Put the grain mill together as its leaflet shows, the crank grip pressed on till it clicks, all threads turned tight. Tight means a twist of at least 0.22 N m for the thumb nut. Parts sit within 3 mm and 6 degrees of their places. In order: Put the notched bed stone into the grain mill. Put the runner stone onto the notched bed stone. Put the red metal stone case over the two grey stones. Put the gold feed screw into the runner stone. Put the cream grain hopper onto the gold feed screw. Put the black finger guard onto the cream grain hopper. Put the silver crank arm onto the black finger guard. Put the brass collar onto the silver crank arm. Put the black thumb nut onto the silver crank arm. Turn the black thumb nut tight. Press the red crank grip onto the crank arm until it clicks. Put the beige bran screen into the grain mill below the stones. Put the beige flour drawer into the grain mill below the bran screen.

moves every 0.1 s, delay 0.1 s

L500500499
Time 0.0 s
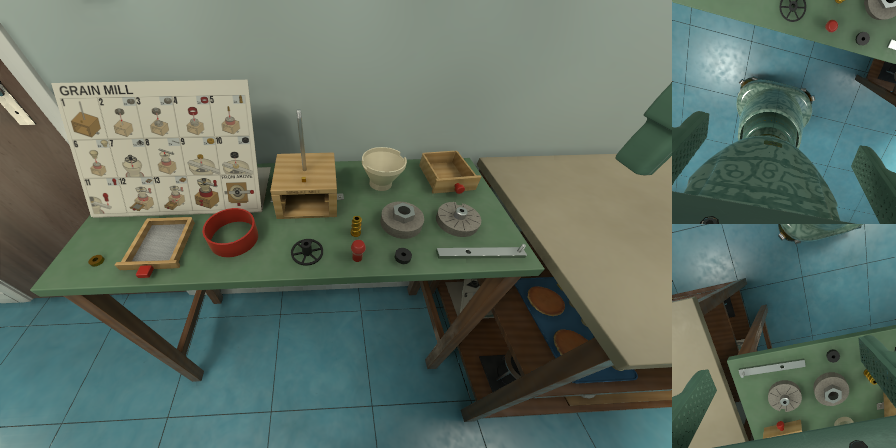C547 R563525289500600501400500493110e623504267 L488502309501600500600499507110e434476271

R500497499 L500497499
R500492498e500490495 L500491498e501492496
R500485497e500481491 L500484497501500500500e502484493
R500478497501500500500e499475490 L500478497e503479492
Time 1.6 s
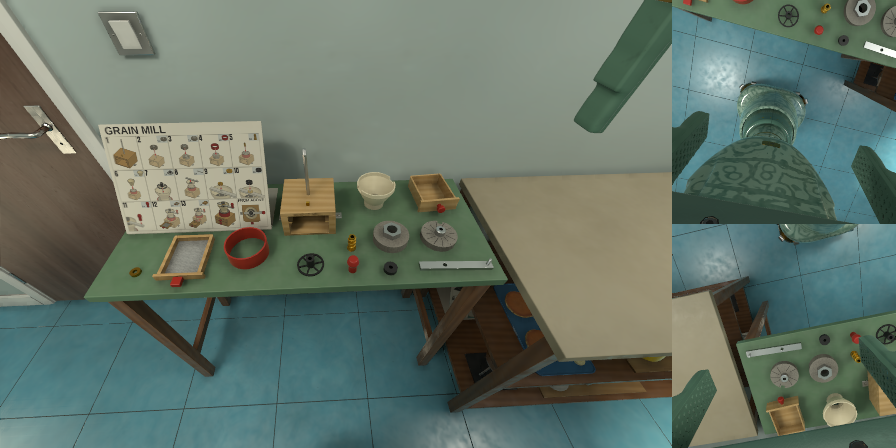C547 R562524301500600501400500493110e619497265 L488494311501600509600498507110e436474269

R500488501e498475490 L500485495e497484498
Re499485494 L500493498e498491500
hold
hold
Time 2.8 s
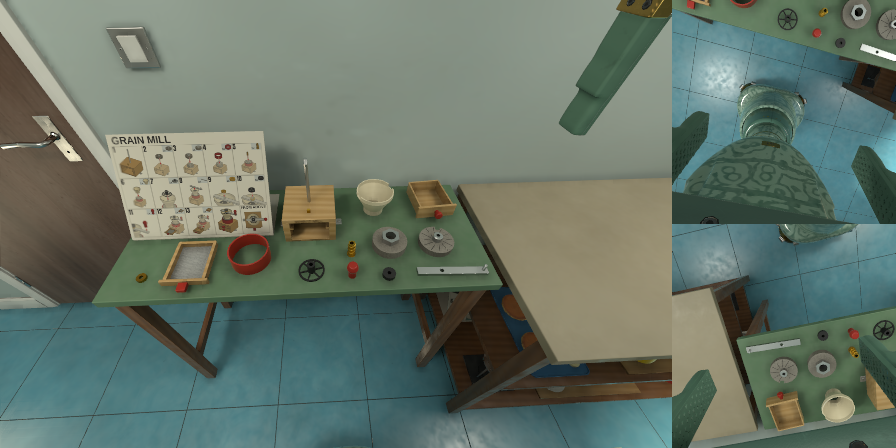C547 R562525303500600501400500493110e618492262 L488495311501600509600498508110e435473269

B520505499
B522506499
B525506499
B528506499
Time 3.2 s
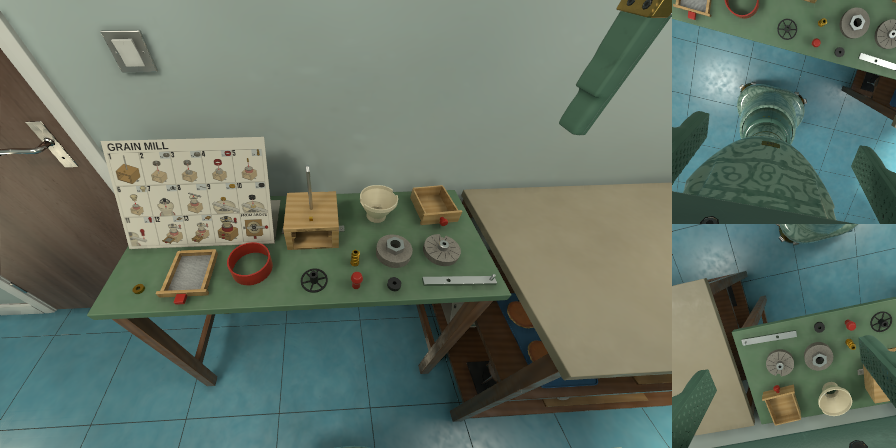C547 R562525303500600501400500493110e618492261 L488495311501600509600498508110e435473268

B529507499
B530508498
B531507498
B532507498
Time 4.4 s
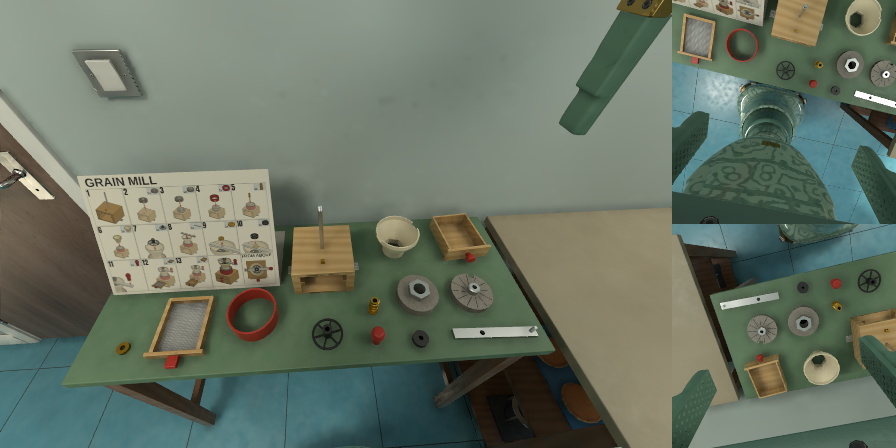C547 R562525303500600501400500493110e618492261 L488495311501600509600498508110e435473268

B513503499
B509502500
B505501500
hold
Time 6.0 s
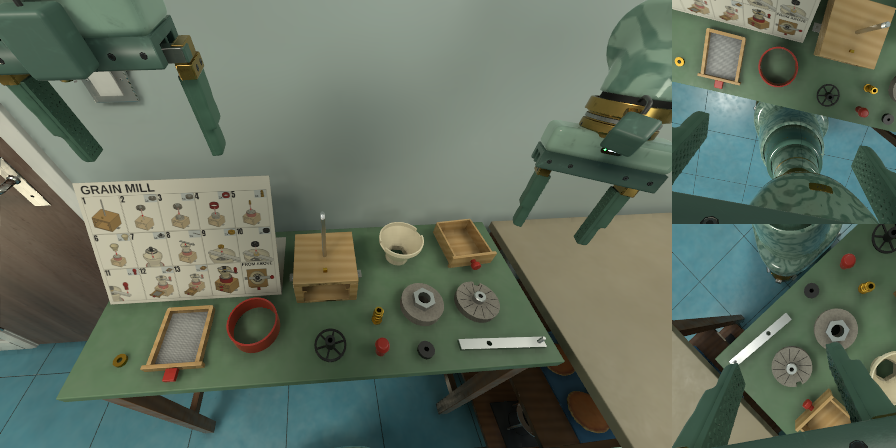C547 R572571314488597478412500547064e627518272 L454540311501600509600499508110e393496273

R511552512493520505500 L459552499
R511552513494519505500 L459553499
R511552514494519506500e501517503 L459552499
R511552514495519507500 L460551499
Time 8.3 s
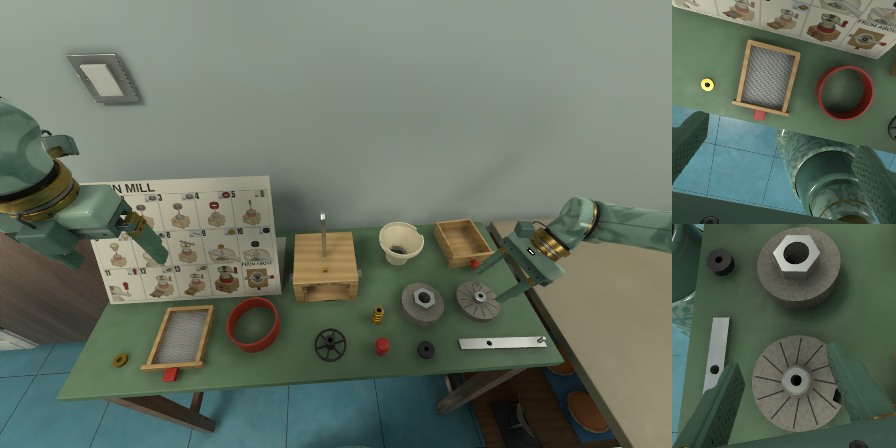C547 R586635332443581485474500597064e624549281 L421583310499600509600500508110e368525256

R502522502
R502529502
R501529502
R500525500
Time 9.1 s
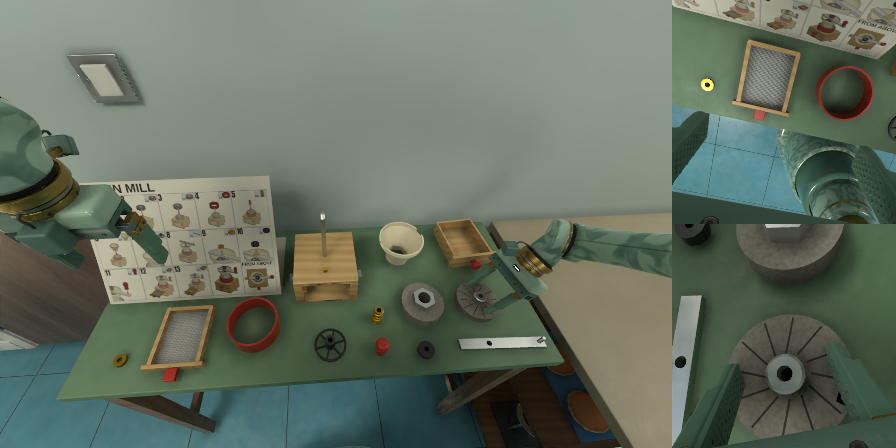C547 R586650333443581485475500597064e618559285 L421583310499600509600500508110e368525256

hold
R500500500500500500460
R500500500500500500460
R500500500500500500460
R500499500500500500472
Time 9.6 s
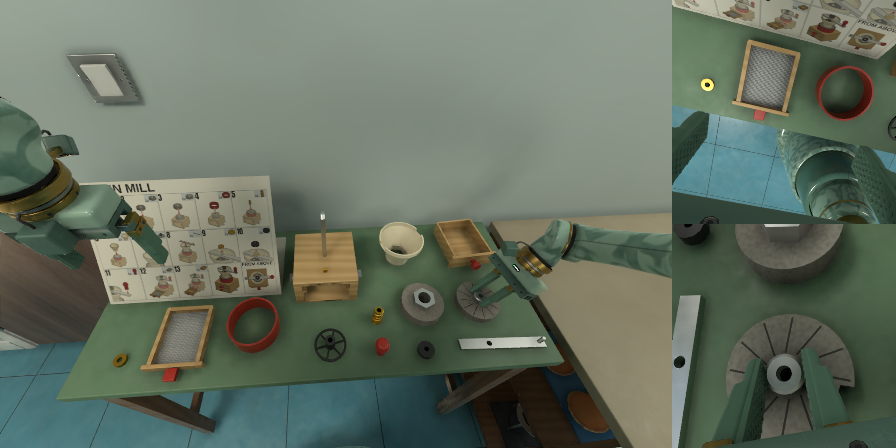C547 R586650333443581485475500597028e618559285 L421583310499600509600500508110e368525256

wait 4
R500492500e502491500
R499479500500501500500
R492469502500508500500
R480465503500519500500
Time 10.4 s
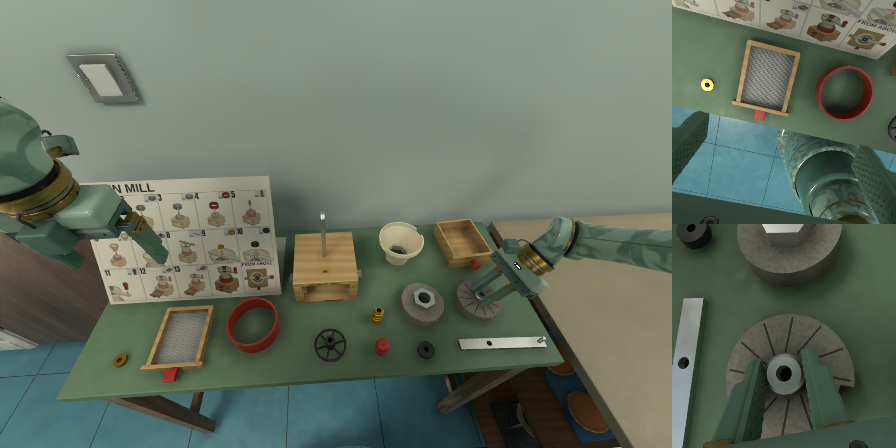C547 R586647333443581485475500597028e620556285 L421583310499600509600500508110e368525256

R469468504500527500500
R464471504500532501500
R465475504500532501500
R469478504500528501500
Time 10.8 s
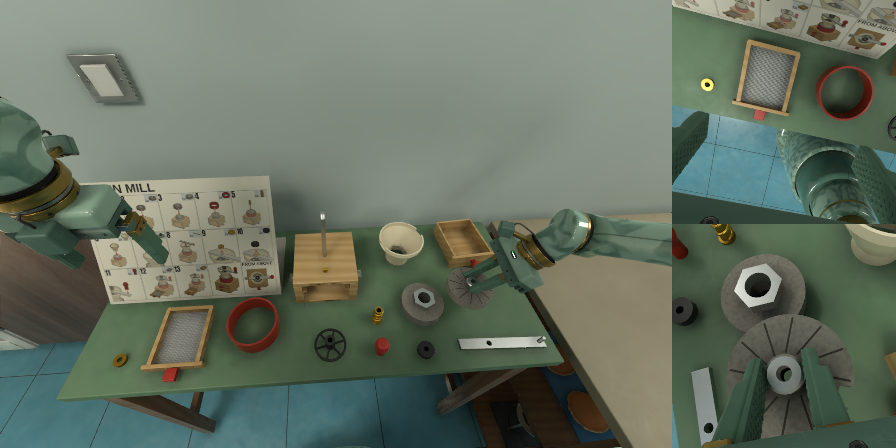C547 R575635335442582506510500599028e628548276 L421583310499600509600500508110e368525256

R473480503500525501500e501484500
R475482502500523501500e498483505
R477483502499521501500e498490504
R478485501499520501500e498499503
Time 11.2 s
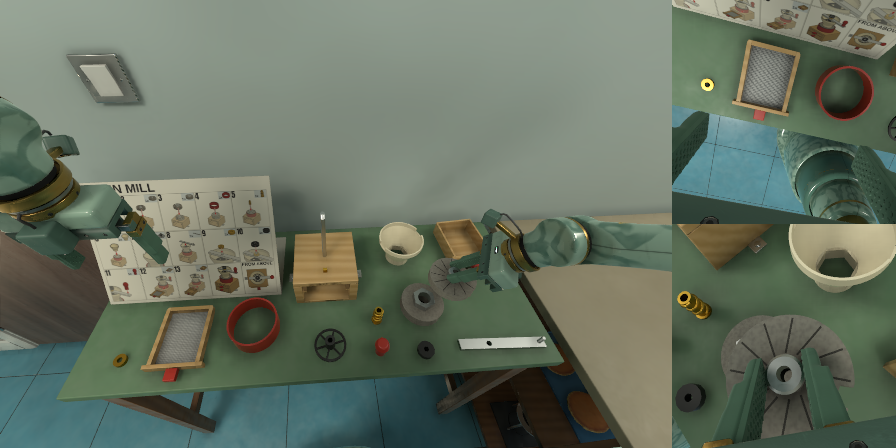C547 R564627336449581528547499588028e629541275 L421583310499600509600500508110e368525256

R479485501499520501500e498503503
R475482501499524501500e494508508
R472479503500528500500e490509515
R469477504501532500500e482507526
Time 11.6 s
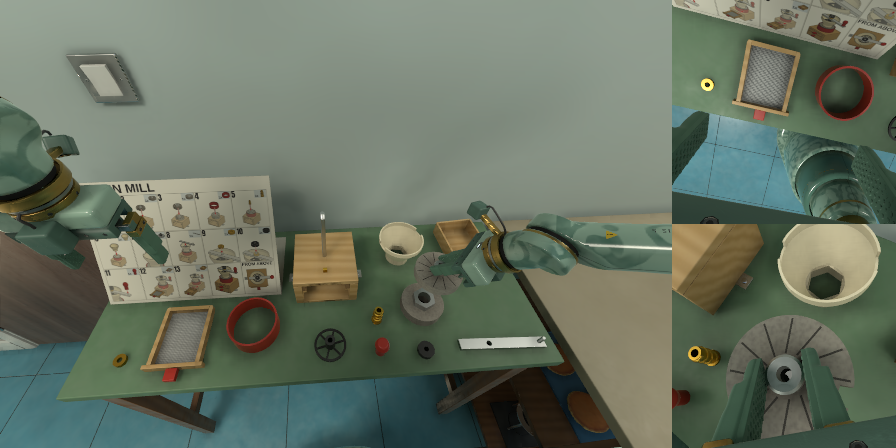C547 R554621337459581541571500570028e628542277 L421583310499600509600500508110e368525256

R468476503500533500500e470502538
R468478501499531501500e455475550
R473481502500528500500e446458551
R477481503501527499500e445464542
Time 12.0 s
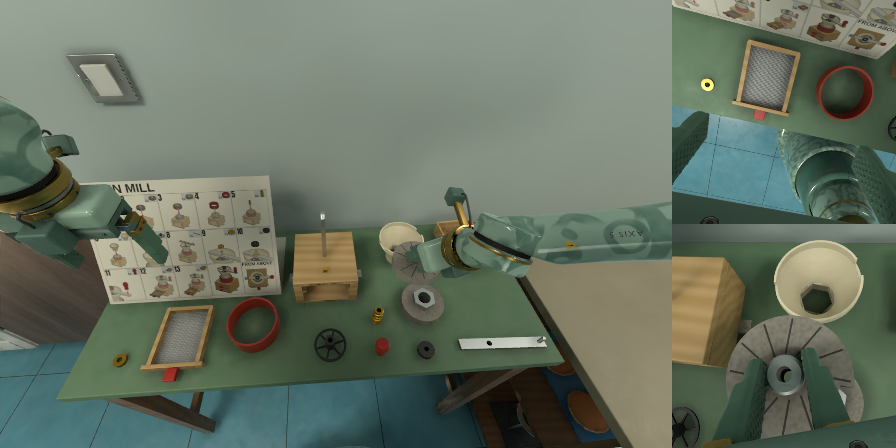C547 R541612338481581555595501531028e616540292 L421583310499600509600500508110e368525256

R475479502500531499500e441478536
R471477501499533499500e436485531
R468476500500534499500e433485526
R467476499500535499500
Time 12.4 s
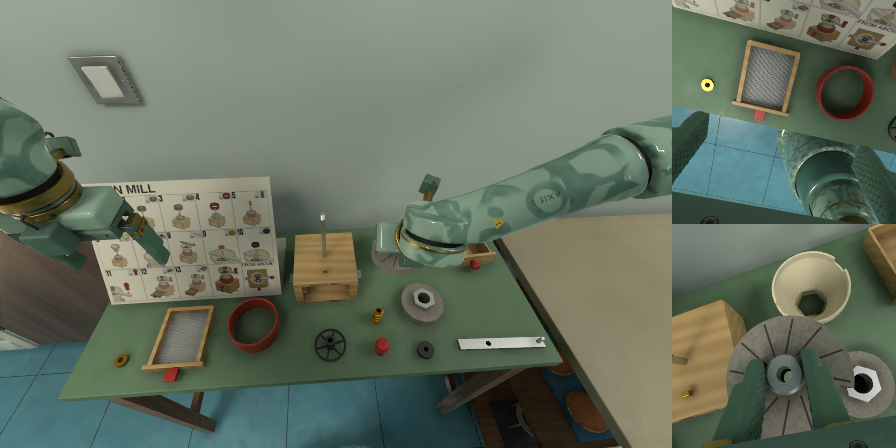C547 R530605340506581559599500489028e592530308 L421584311499600509600500508110e368525257

R467476499500535499500
R467475498500534500500
R468476496500533500500
R471478496500529500500
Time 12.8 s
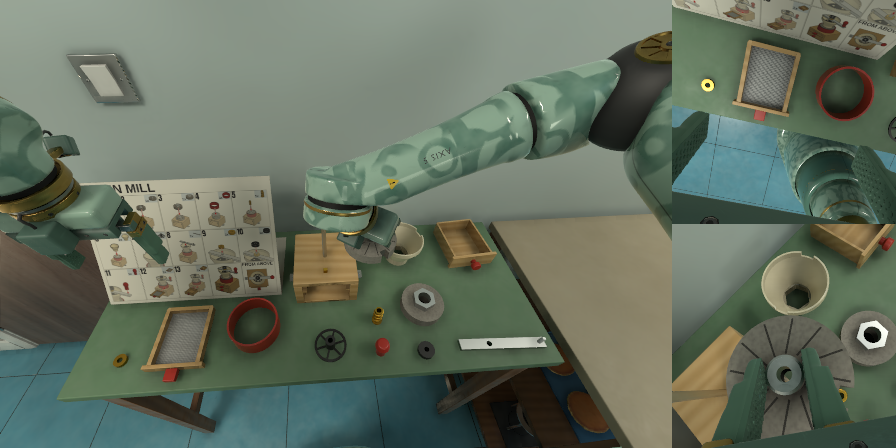C547 R516594339534581548582500442028e565524313 L421583310499600509600500508110e369525256

R477483497501523500500
R485489498501515500500
R493494499500507500500
hold
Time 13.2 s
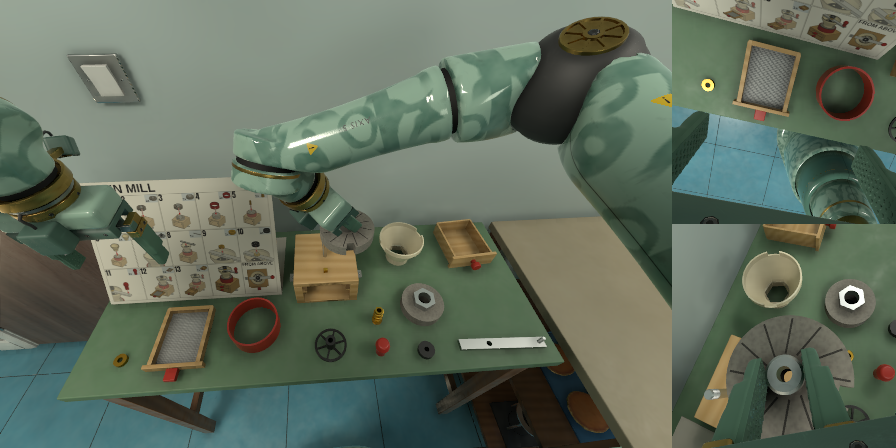C547 R507588338548581534557500418028e549522312 L421583310499600509600500508110e369525256

R500498499
hold
R498498502
R492499512501500500500
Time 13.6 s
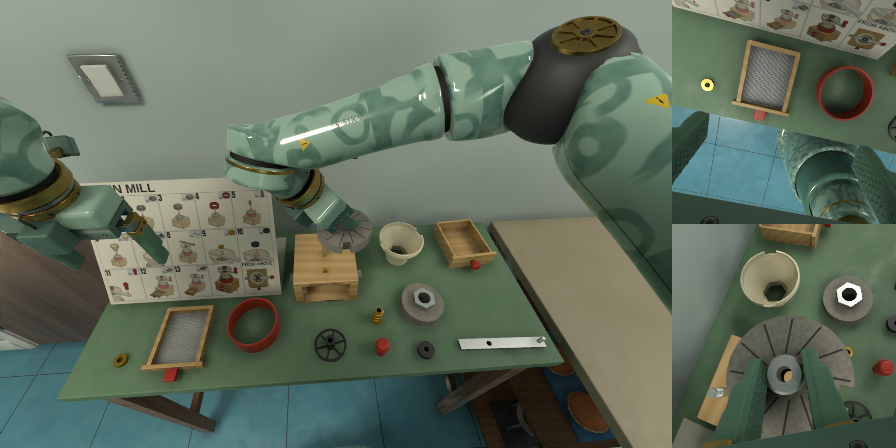C547 R506587338549581533556500417028e548522312 L421583310499600509600500508110e368525256

R486500521501501499500
R481500527
R480501528
R483502525501500500500
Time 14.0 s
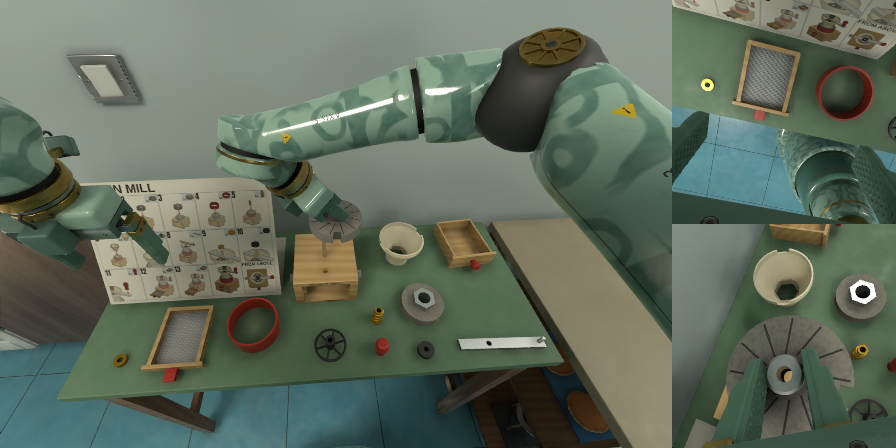C547 R501588345550581532555499416028e541524311 L421583310499600509600500508110e368525256

R488503519
R494501510
hold
R500498499501500500500
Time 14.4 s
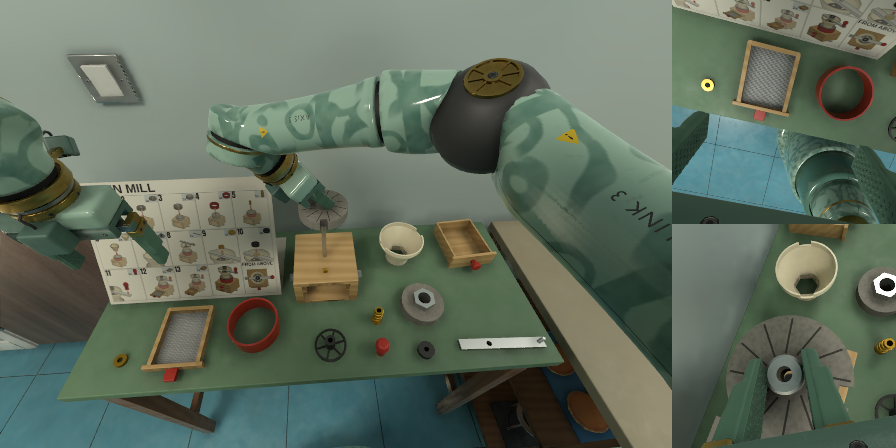C547 R496589353550581532554500416028e533528309 L421583310499600509600500508110e369525256

R500498499
R500499499
R500501499
R499503499
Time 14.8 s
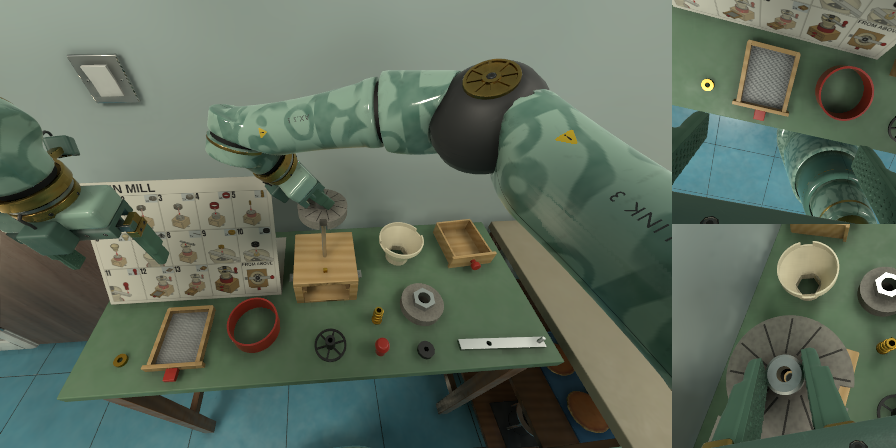C547 R495589354550580533554500416028e533528309 L421583310499600509600500508110e369525256

R499504499
R500504499
hold
hold
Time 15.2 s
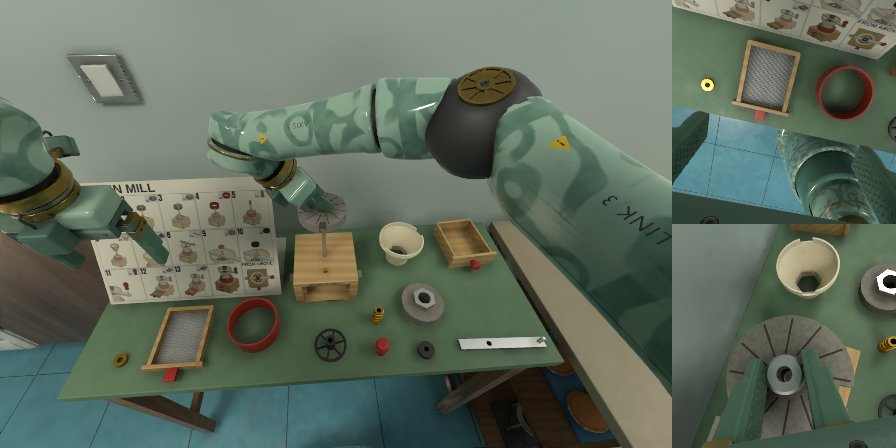C547 R495591354550580533554500416028e533530309 L421583310499600509600500508110e369525256

R500498499500500501500
hold
hold
hold
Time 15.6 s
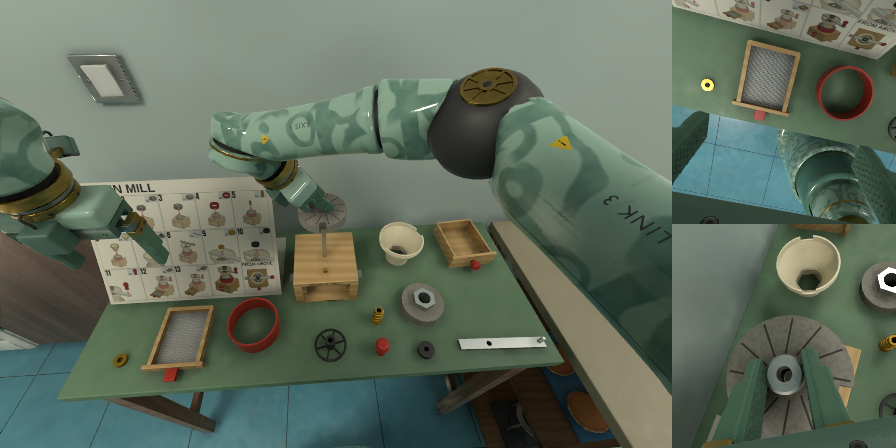C547 R495592354549581533554501416028e533530309 L421583310499600509600500508110e369525256

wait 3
R500510498
R500522498
R501529498
R500529499
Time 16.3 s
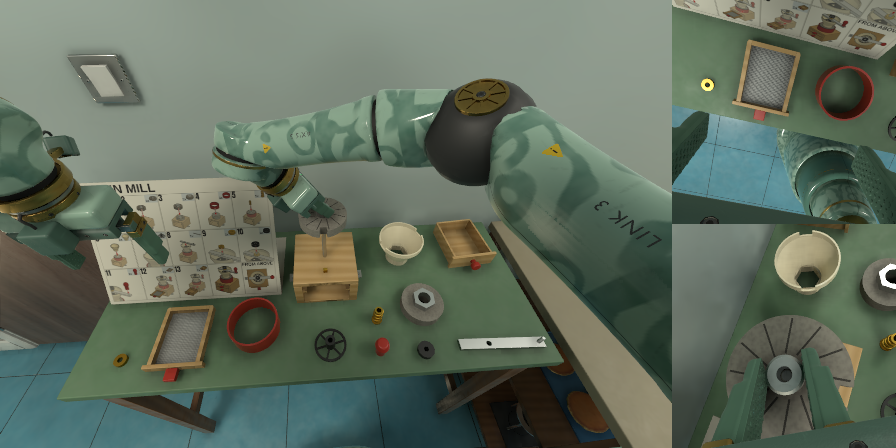C547 R495596353549581533554501416028e533533310 L421583310499600509600500508110e368525257

R500530499
R500530498
R500531498
R500530498
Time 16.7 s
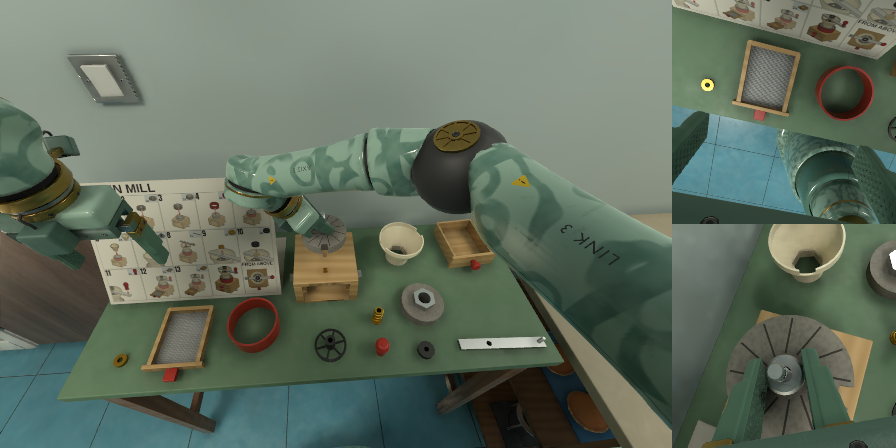C547 R495610354549581533554501416028e532542309 L421583310499600509600500508110e369525256

R500528498
R500523498
R500512498
R500503498
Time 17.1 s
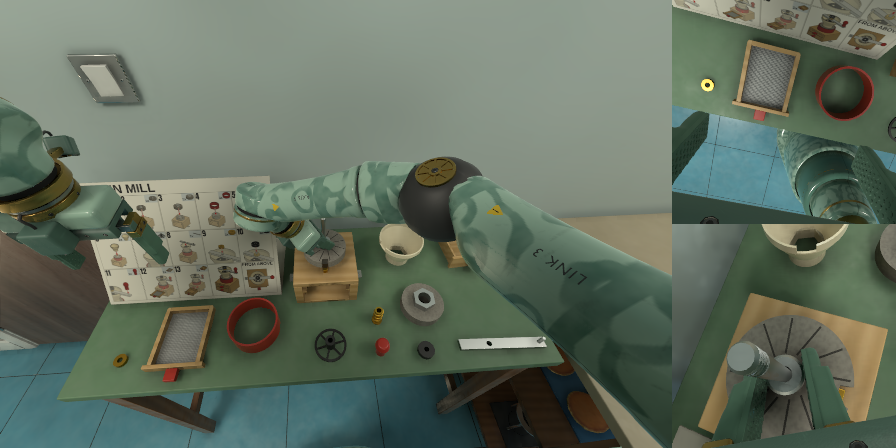C547 R495622354549581533554501416028e529551307 L421583310499600509600500508110e369525256

hold
hold
R500499498
R500502498
R500504498
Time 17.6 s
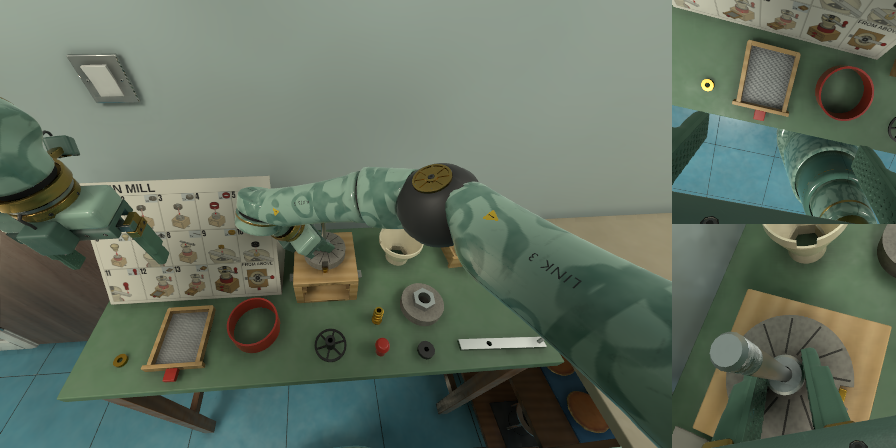C547 R495623354549580533555501416028e529552307 L421583310499600509600500508110e369525256

R500504498
R500504498
R500504498
R500504498
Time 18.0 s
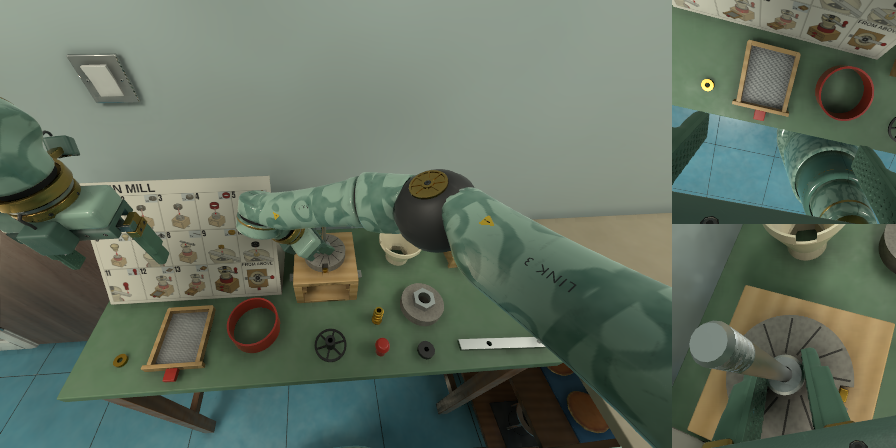C547 R495626354549580533555501416028e529554306 L421583310499600509600500508110e369525256

R500504498
R500504498
R500498499500500500500
hold
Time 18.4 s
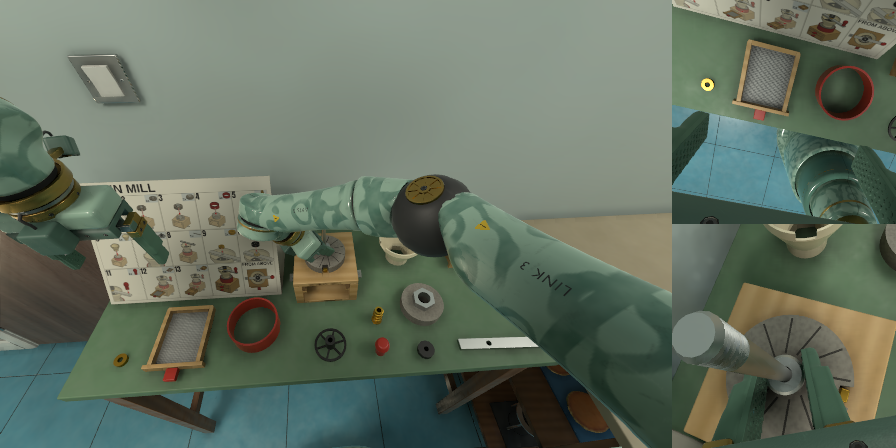C547 R495627354549580533555501416028e528555306 L421583310499600509600500508110e368525257

hold
hold
hold
hold
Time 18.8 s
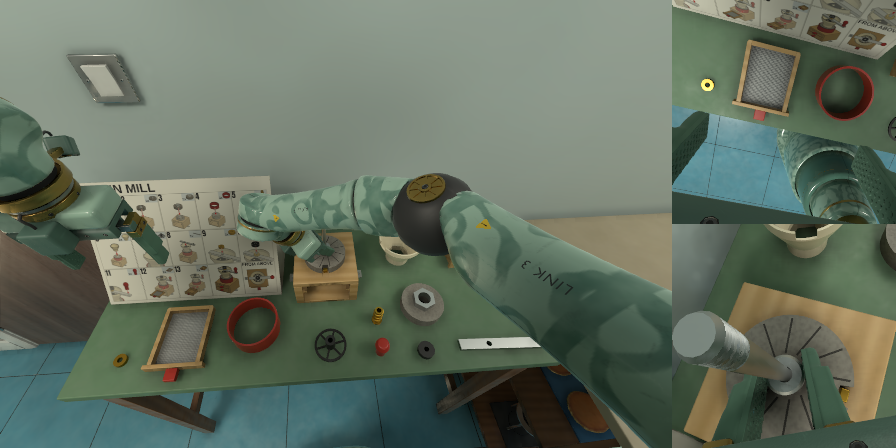C547 R495627354549581533555501416028e528554306 L421583310499600509600500508110e369525256

R501499499500500500524
hold
hold
R500500499
R498497498
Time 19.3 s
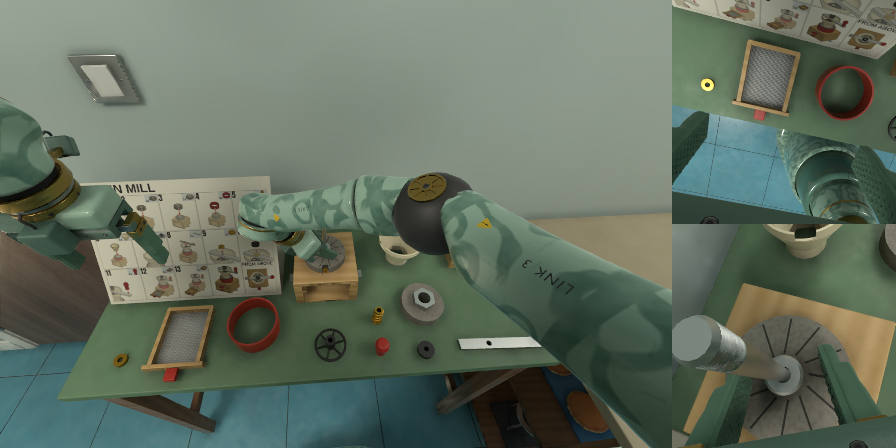C547 R496626354549581533555501416052e528554306 L421583310499600509600500508110e368525257

R492487494
R489477487500501500500
R493472472500503500500
R502474458500506500500
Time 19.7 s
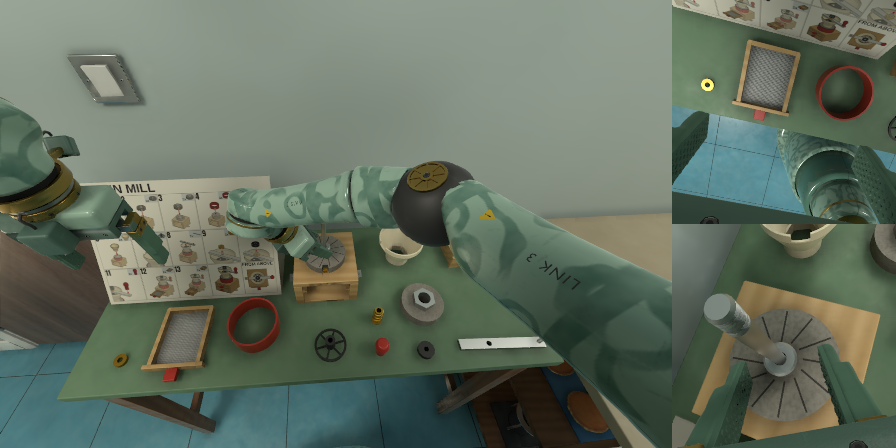C547 R492620350549581533554501416052e528551306 L421583310499600509600500508110e369525257

R515480448499509500500
R527487446499513499500
R537490450499517499500
R543492459499521499500
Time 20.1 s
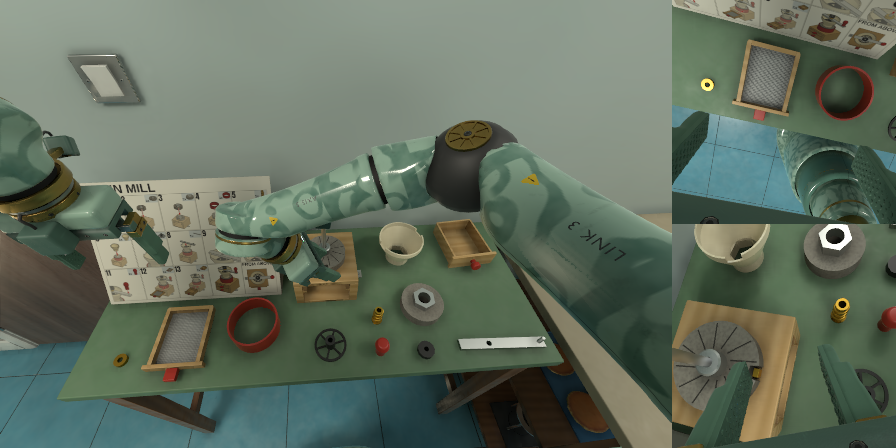C547 R499613329553581526542502409052e535542311 L421583310500600509600500508110e368525257

R549495471499525499500
R552497482498527499500
R553499491498528499500
R553501497499529499500
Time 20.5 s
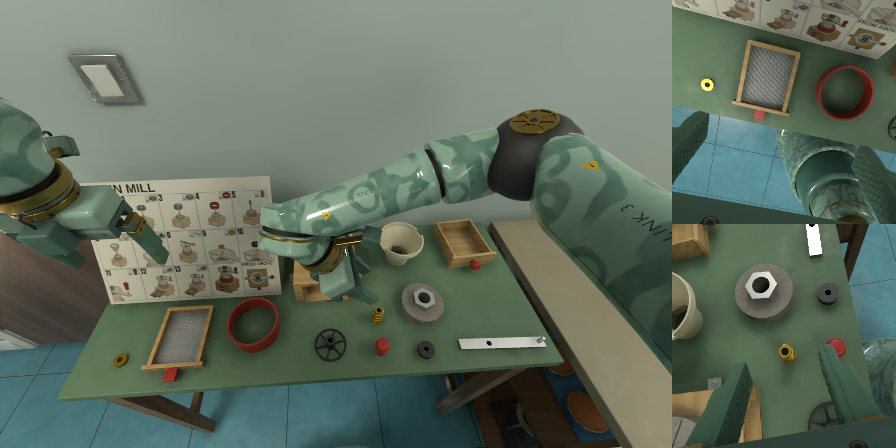C547 R519611318558581506508501400052e552541314 L421583310500600509600500508110e368525256

R552505501499528499500
R550511504499527499500
R546520510499525499500
R540529515500523500500e533525490
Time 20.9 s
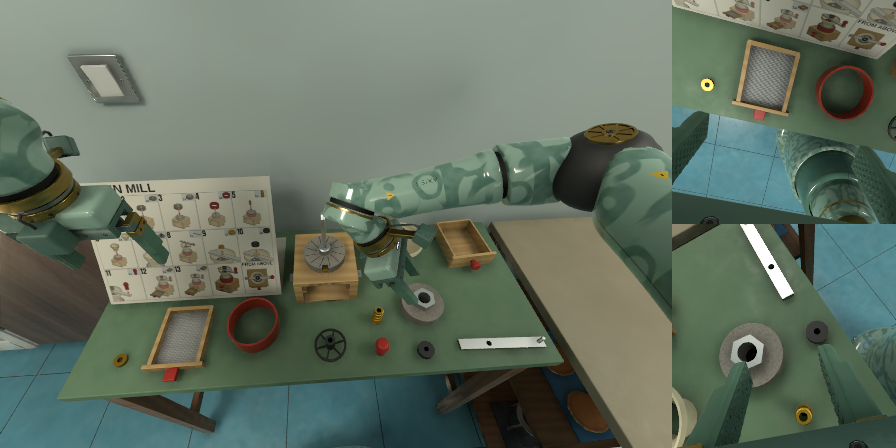C547 R540615319556581482469500405052e573545314 L421583310500600509600500508110e368525257

R533537520500519500500
R525539521500514500500
R516532517501509499500
R508522512501505500500
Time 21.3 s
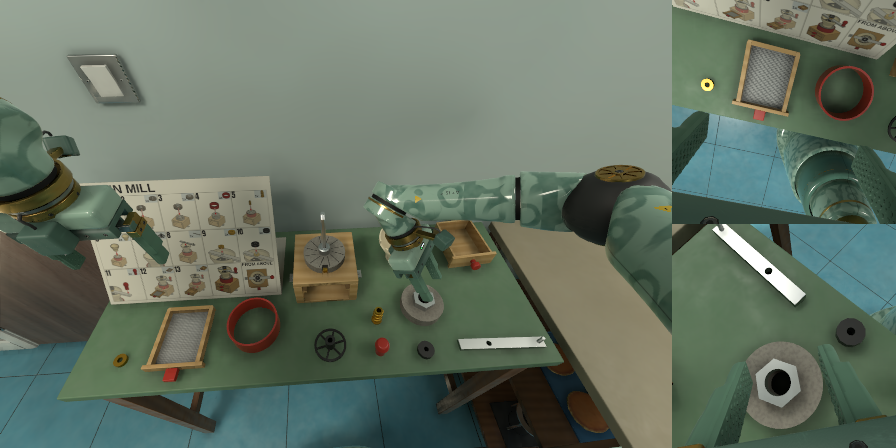C547 R553630327549581467446499416052e582555310 L421583310499600509600500508110e368525256

R503511506
hold
hold
hold
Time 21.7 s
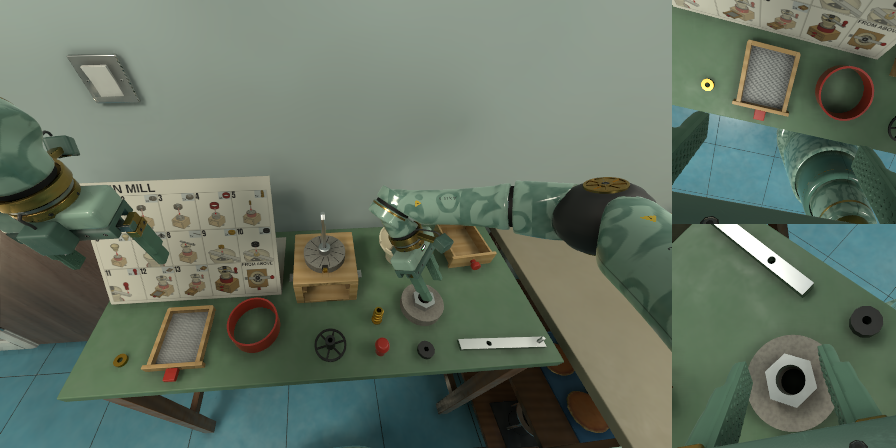C547 R554634330548581466444499417052e581559310 L421583310499600509600500508110e368525257

hold
hold
R499499500
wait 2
R500500500
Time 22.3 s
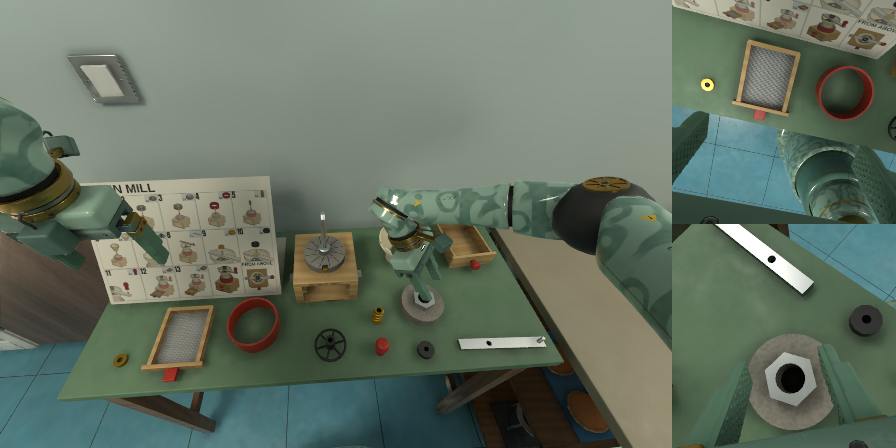C547 R554634330548581467444500417052e581559310 L421583310499600509600500508110e368525257

hold
R500503500500500500528
R501512501500499500500
R501522501500498500500
R501529500500498500500
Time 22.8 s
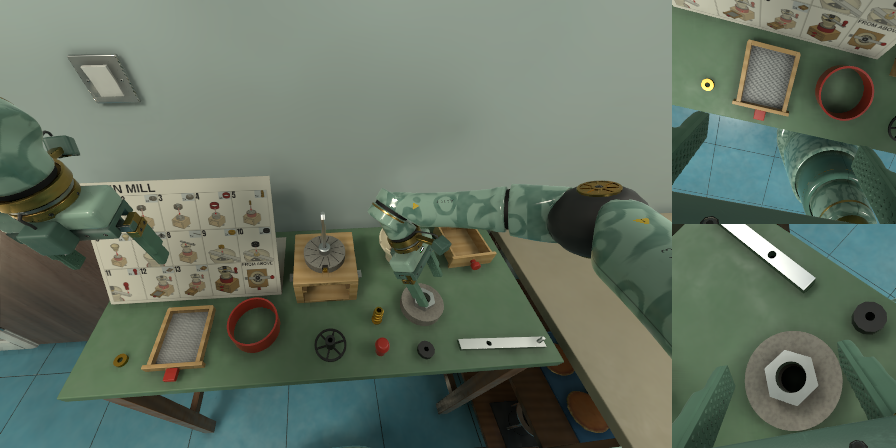C547 R554637330549581467444499417080e580560309 L421583310499600509600500508110e368525257

R501529500
R500523499501499500500
R500515499
R500507500
